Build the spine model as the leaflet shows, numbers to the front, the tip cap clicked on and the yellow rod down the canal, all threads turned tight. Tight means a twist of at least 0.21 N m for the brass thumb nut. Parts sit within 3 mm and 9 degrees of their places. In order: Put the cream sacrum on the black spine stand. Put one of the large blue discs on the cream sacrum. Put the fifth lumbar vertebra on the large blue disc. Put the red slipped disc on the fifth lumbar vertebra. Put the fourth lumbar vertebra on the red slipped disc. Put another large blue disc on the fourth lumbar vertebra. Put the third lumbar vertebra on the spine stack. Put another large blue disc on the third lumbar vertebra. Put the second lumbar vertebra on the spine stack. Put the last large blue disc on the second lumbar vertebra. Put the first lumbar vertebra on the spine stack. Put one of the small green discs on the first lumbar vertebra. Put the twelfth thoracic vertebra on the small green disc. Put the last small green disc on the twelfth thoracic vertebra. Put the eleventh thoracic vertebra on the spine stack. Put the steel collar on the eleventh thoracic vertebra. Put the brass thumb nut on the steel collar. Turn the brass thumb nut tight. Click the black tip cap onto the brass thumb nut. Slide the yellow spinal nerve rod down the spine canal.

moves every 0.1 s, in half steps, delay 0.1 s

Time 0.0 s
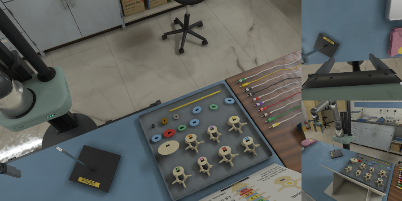C561 R378658275500600500407500463110e341578355

hold
R495492511
R489482527
R485470542
R481462551
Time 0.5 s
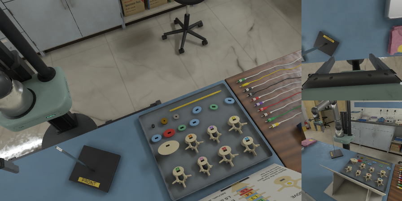C561 R376655281500600499407500463110e337577360

R480466550
R484472537
R490484521
R496494508
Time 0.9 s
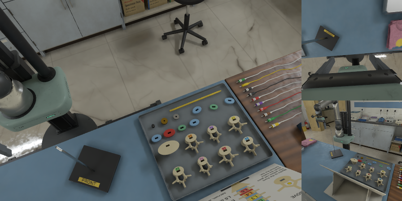C561 R373648289500600499407500463110e331576368

hold
hold
R500500500
B500503500
B500511500
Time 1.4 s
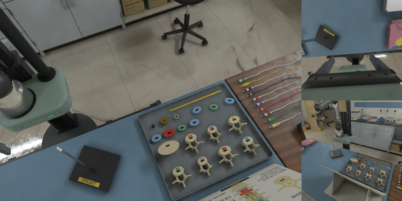C561 R373648289500600500407500463110e332576369

B500522500
B500533500
B500543501
B500551501
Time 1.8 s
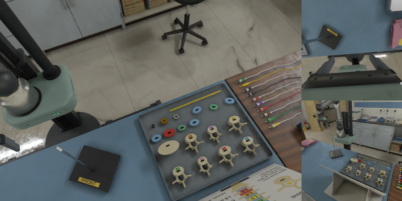C561 R383648293500600500407500463110e344576374

B500557500
B500560500
B500563501
B500565501
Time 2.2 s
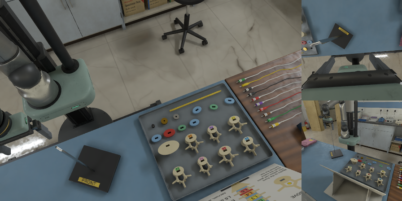C561 R408648303500600500407500463110e369576383

B501564500
B501560500
B500555500
B500549501
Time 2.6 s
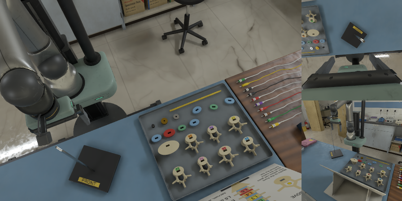C561 R434649313500600500407500463110e395576393

B500541501
B500531500
B500521500
B500511500
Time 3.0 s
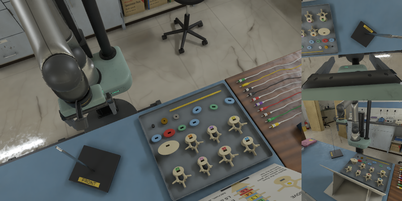C561 R450648319500600500407500463110e408576399

hold
hold
hold
hold
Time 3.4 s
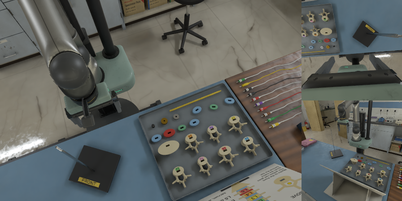C561 R451648320500600500407500463110e409576399

hold
R503504501500494500500
R521520498500466500500
R540538495500434500500
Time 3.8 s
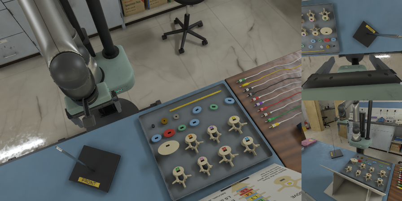C561 R453650320500600500412500452110e410576398

R550548492500414500500
R553552493500408500500
R553554493500408500500
R553554493500406500500
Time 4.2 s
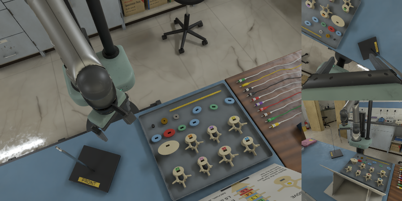C561 R465662318500600500462500407110e417577390

R554552495499406498500
R553552493501408497500
R553552493500406500500
R555552492500406500500
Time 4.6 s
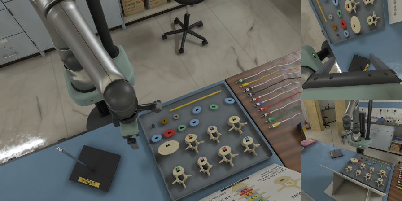C561 R477674316500600500534500406110e426579382

R553552493499408498500
R553552493499408498500
R553552493500406500500
R553554493500406500500
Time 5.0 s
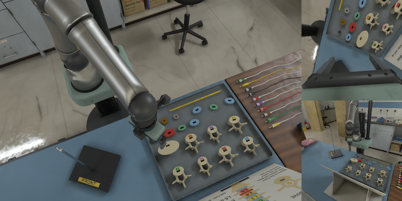C561 R489685315499600500588501452110e434584372

R553554493499406498500
R553550493499408498500
R549546494502418499500
R542540494502430499500e528526467
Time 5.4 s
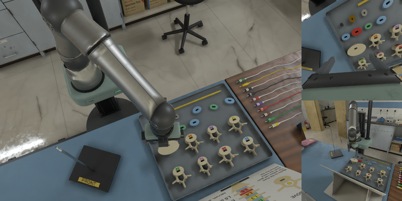C561 R500697313500600501598500519110e441591362

R522524497499458498500
hold
R500498500
hold
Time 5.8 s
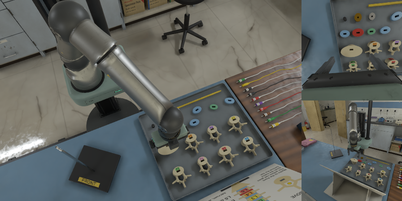C561 R503700313500600500593500537110e443592360

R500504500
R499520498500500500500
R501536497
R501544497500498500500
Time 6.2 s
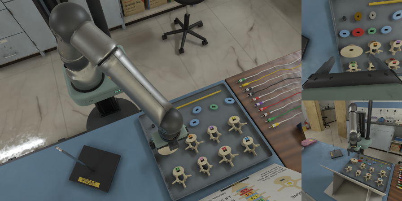C561 R503704312500600500593500537110e445594358

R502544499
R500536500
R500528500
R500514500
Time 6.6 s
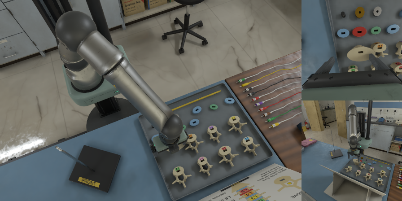C561 R504712312500600500592500538110e447597355

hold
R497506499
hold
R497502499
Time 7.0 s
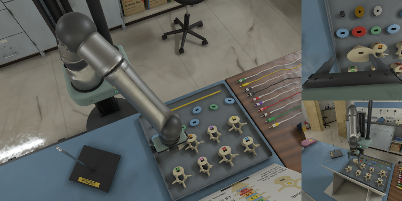C561 R504712312501600500592499538110e447597355

R499486498
R503466501
R514454507
R528454513
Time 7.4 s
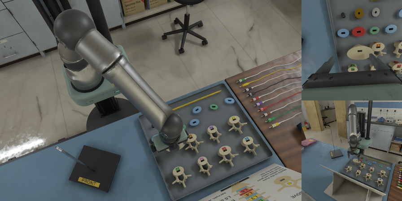C561 R505706313501600500592500538110e446595357

R532464515
R528474513500502500500
R516488506
hold
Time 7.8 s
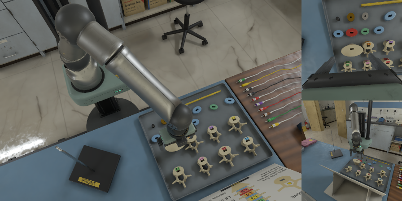C561 R511700315500600500593500537110e447594359

R501500502
hold
R500504500
R499520498500498500500
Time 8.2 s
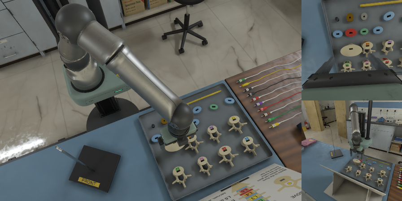C561 R511700315500600500593500537110e447594359

R497536499
R498544501501498502500
R500542500
R500536500500498500500
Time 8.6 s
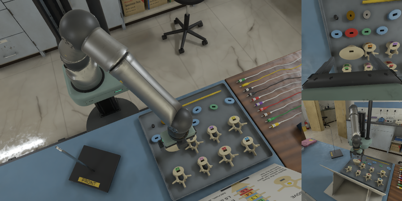C561 R511709315500600500592500538110e450598356

R500528500
R500516500
hold
hold
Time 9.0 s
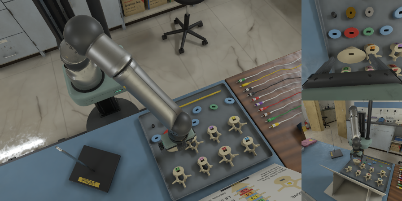C561 R511713315500600500592500539110e451599355

hold
R500500500500500500460
R500500500500500500460
R500500500500500500460
R500500500500500500490
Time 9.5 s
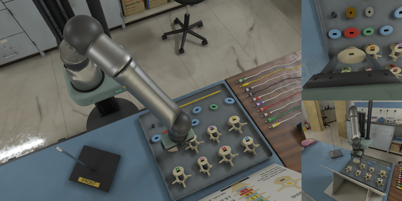C561 R511713315500600500592500539089e451599355

R500484500500500500490
R498454501500500500490
R492428498e477470530
R478414496
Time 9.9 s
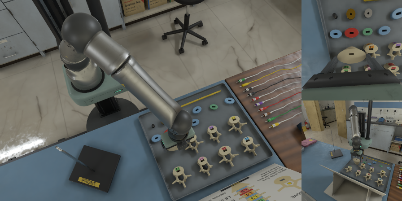C561 R510706315500600500592500539089e448595358

R472422495500514500500
R468442492500542500500
R463452491501566502500
R453446491501582502500
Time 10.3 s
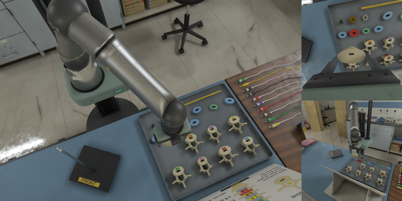C561 R504691314500600500598500518089e441589365

R442438489498590501500
R433430487498592501500
R431426487500592500500
R431426487501592502500
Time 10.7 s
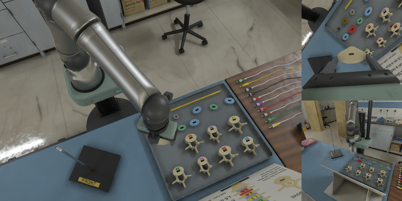C561 R490676311500600500587500451089e432583374

R429426485501592502500
R429424485500592500500
R428424486500592500500
R429424485501592502500
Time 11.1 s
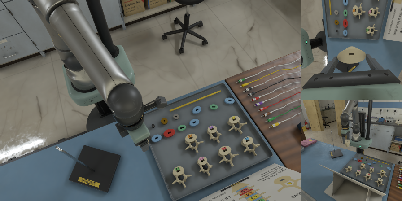C561 R474660309501600500533500406089e424579382

R429426485501592502500
R429426485500592500500
R429424485500592500500
R431426487501592502500
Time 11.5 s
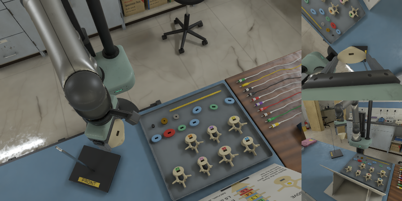C561 R460645306501600500471500404089e419577386

R433432487501592502500
R441438487500592500500
R453450488500590500500
R464464490500588500500
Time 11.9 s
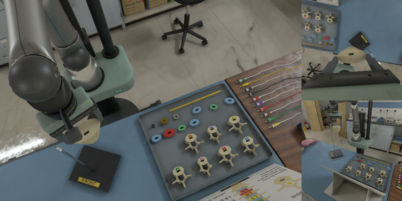C561 R444628303501600500411501454089e415577388

R456470481500580500500
R434468463500570500500
R427474453500556500500
R443490454501542502500
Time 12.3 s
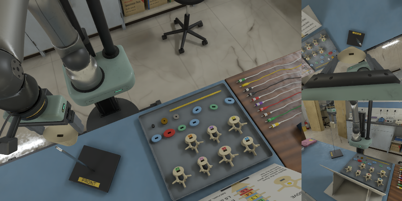C561 R432621297501600500401501511089e415578383

R464500469499528503500
R485502486498512501500
hold
hold
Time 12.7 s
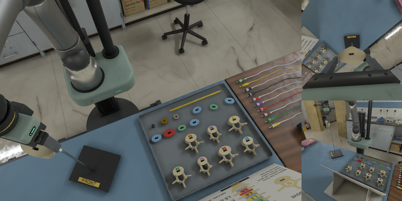C561 R425620291500600499404500528089e416578380

hold
R503510515
R507520529
R509522530
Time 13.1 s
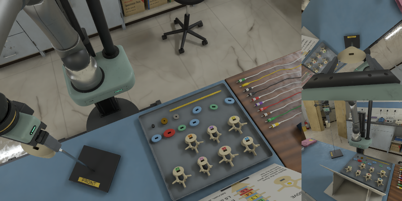C561 R426622293500600499404500528089e415578384

R507520524
R503512515
hold
hold
